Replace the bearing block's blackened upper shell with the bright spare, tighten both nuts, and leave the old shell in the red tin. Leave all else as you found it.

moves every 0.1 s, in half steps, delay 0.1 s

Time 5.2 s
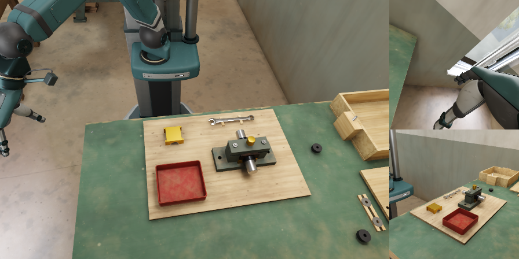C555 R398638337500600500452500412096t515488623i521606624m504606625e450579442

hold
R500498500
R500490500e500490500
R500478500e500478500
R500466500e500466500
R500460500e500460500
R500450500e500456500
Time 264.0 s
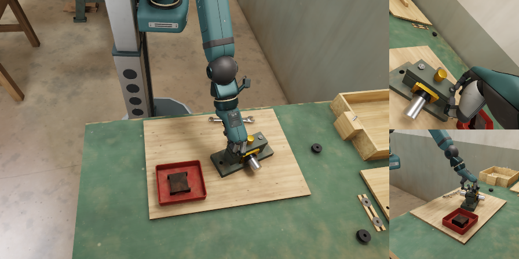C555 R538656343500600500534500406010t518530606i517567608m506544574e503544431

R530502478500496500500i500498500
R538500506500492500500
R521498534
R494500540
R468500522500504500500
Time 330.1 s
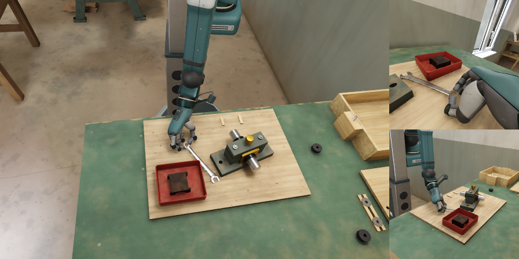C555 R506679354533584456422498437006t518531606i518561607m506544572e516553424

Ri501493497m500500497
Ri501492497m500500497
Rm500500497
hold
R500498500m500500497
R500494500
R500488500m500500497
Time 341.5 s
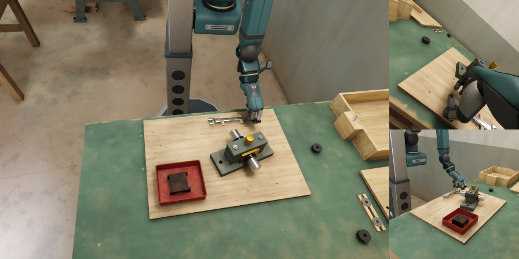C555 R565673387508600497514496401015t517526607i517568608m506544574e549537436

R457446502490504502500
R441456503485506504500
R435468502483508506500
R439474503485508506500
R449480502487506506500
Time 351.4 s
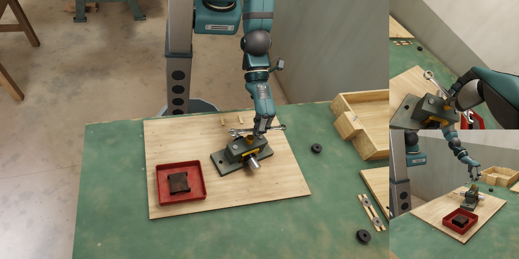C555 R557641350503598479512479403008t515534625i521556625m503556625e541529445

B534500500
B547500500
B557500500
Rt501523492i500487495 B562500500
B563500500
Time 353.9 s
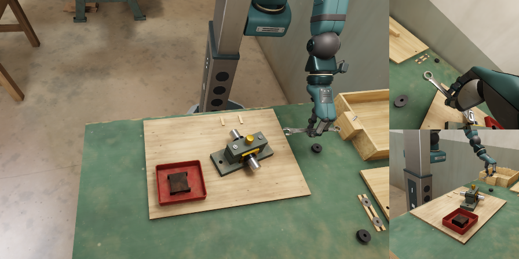C555 R597643352503600491502491400008t515533625i522556625m503556625e588529446

R453520501512512498500
R472528500506508499500
R486532500
R496522499
hold
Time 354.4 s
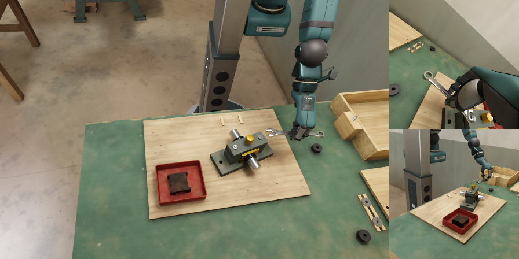C555 R588649352504600500493500400008t515533625i522556625m503556625e585532442

hold
hold
R498510498505492507500
R494520497506486511500
R492522497505488509500
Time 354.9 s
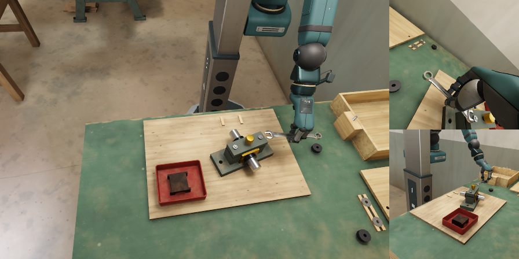C555 R587651352501600502497502400008t515533625i522556625m503556625e585533440

R492516499
R492508497
R490504497500500502500
R492502499
R493502503
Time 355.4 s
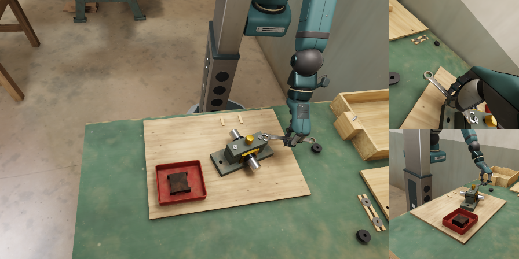C555 R585655351497600503500503400008t516533625i522556625m504556624e584536438

R495502507499494506500
R495504507499488508500
R494500499500496502500
R493496491501510494500
R496494487502516488500
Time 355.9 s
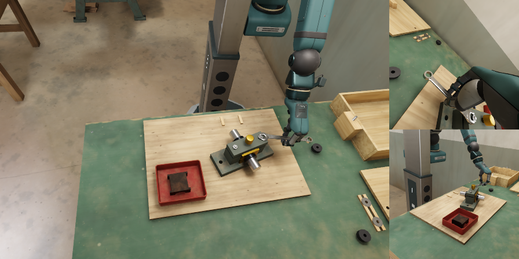C555 R583655351495600502503502400008t516533625i522556626m504556624e584536438

R496494487501516490500
R495498495500504498500
R497502504499490506500
R499504510498484512500
R497504510498484512500
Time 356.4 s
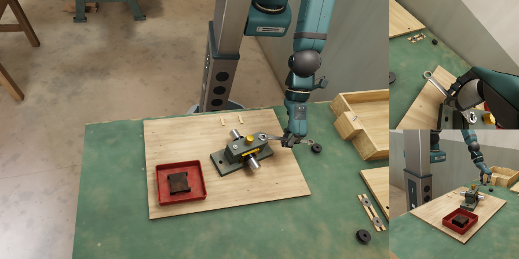C555 R583655350497600503500503400008t517533625i522556625m504555624e583536437

R494500501500496502500
R495496491501510494500
R497496491501512492500
hold
hold
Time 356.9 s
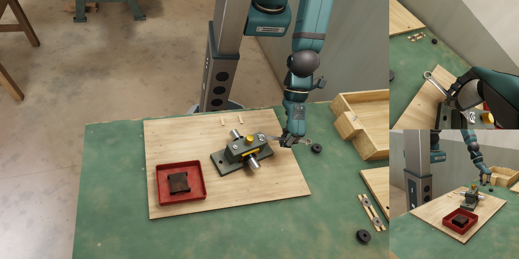C555 R582655350498600503498503400008t516533625i522556625m504555624e583536437

hold
R498496498501508494500
R496494499502516488500
R494492499502524484500
R494492499503526482500
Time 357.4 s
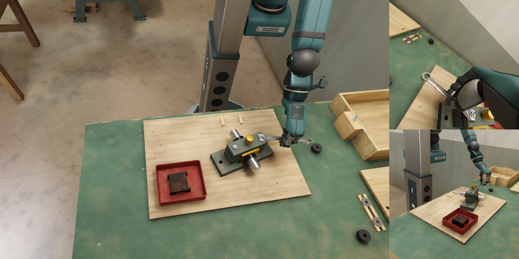C555 R582654350503600504491504401008t515533625i522556625m504556624e583536437

R494492499504526484500
R494492499504522486500
R494496499503514492500i498489495m501489495
R496498499501506496500
hold
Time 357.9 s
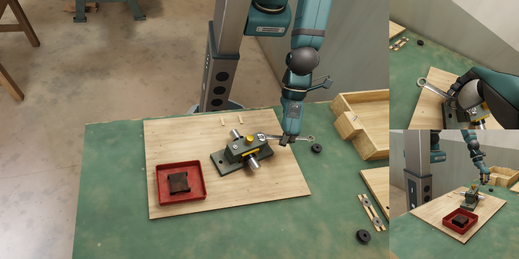C555 R582652350515599505474509404008t513532625i521554625m504557625e582536438

hold
R497500493
R496500485498502500500
R493502481496504499500t505525491i499491496
R493500479494504499500
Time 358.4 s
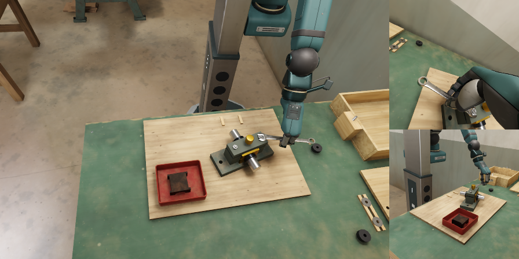C555 R581652348515599504473508404008t513532625i521554625m504556624e582536437

R491500478494502499500
R491500480494502501500
R491500480
R491498482496500501500t500525491i500489496m501493497
R492498489496500501500
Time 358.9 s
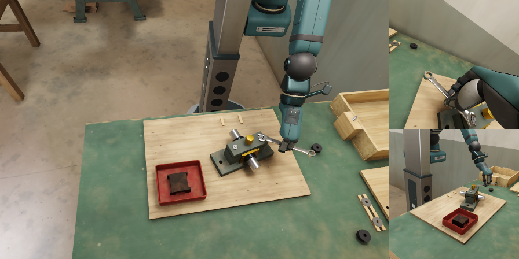C555 R580652343516599500471504404008t517532626i520556625m504554624e581538435

hold
R498500498
R498500498500500500500t498525491i499487495m500495497
R499500496
R494500489496500501500
R489500482t497525491
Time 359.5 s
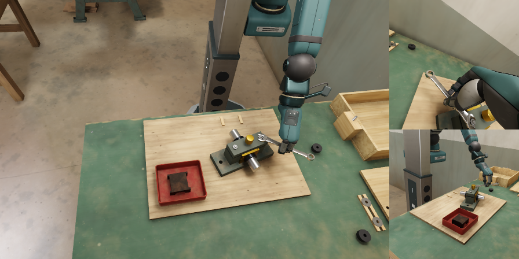C555 R579652342516599498471503404008t518532626i520556625m505553624e581539435

R490500484496500501500
hold
R496498497t495525491m500497499
hold
hold
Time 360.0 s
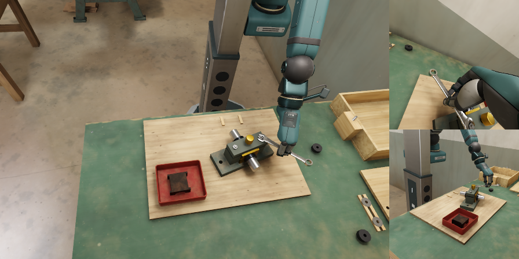C555 R577652340515599495470500405007t519532626i520557626m504552623e580540434

R502500502
R505498505502498500500t493525490
R505498505
R506498501
R509500497
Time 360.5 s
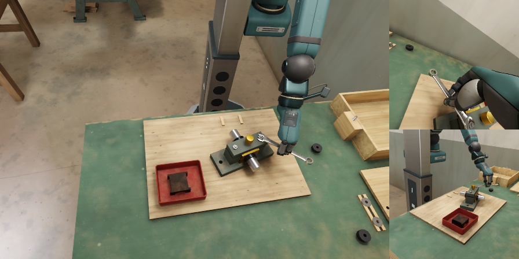C555 R578652341515599496471501404007t518533625i520557626m504553624e580539434

R511500496498496500500
hold
R506500499500498500500
Rt493524491i500485494
hold
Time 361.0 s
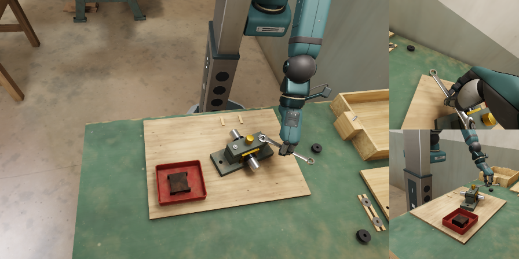C555 R579652340515599496471501404007t517533625i520557626m504553624e581539434

hold
hold
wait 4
R507498497t493524490m500497498
R513498496500496500500
R516500502
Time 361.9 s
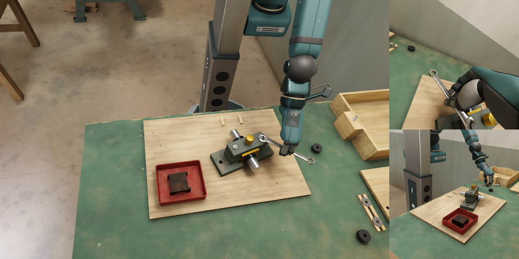C555 R580652340515599496472501404008t516533625i520557626m504553624e581539434

R515500510502498500500
R514500514504498499500
R514500516
R512500516504498501500
R512500516504496501500
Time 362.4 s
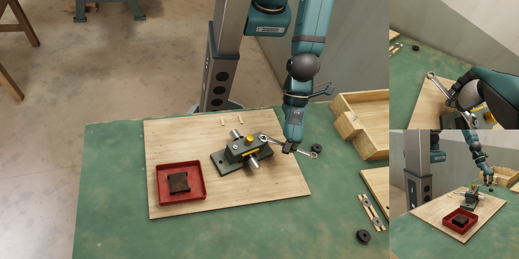C555 R582652343516599498473503404008t512533625i520557626m504556624e582538435

R517500511504496501500
R519500505502496500500t499523492m501493498
R520496501
R520492499500496500500t504522492m501492497
R522482499500496500500
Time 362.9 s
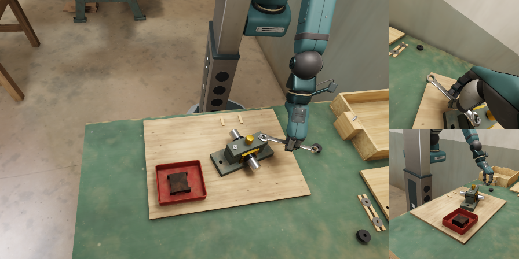C555 R585652345516599501475505403008t506534624i520557626m504557626e583537436

R522472499500496500500t508523492
R524466504498494502500
R526468512495490503500t507514495
R535478521491486505500
R544486527489482506500t505497503i501502503m499497501
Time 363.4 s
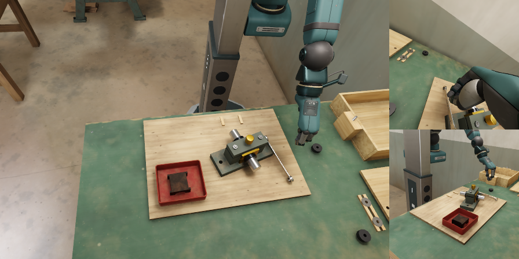C555 R590645346514599499481502402000t511545621i520549623m505554624e585534440

R535494520t504498503
R515498508498494502500
Rt503505499i500495498m500498499
Rt503511496i499492497m501496498
Rt502504499i500497499m500498499
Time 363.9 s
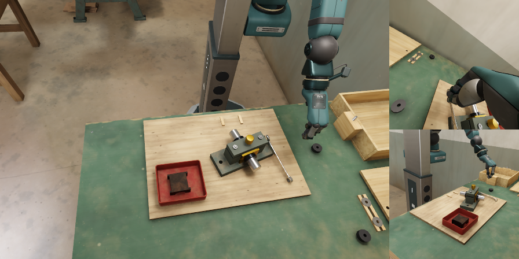C555 R595644349511599496488497401000t513542624i521550625m504552625e587531444

hold
Ri500498499
Rt502496501i500507502m500497498
Rt501481503i499526504m502488482
Rt499460502i497543501m502487463
Rt501453498i497541498m502495456
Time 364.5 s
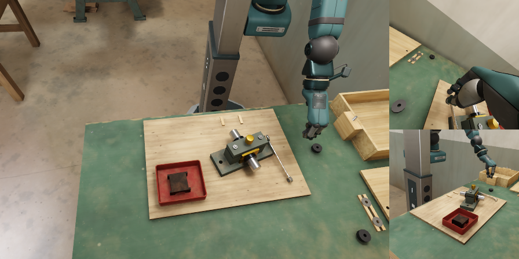C555 R596644350511599496488497401006t514533626i521565629m505543615e587531443

Rt502464496i496527496
Rt502478496i496518496
Ri497513496m500502496
Rm500502497
Rt499507501i499498500
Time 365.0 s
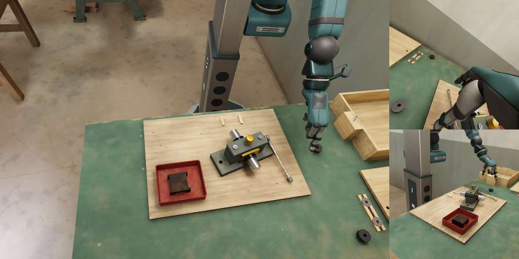C555 R596644349511599496488497401069t516488623i516602625m506542577e587531443

R497502495500504498500t500516501i500488501
R496504489499506496500t500516499
R494506487499508494500t500512494
R494506487499510494500t500511488i500494491
R494506487499510494500t500511484i499491486
